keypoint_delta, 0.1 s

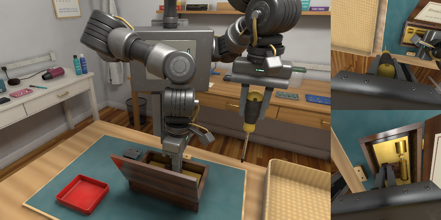R 31 421 449, 0 100 0, -38 0 -92, 8. L 202 228 421, 1 100 0, -89 1 45, 33. Camera 488, 0 47 88, 100 1 0

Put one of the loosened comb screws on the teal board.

R500497500497500493503500507 L500500500529499486471500515
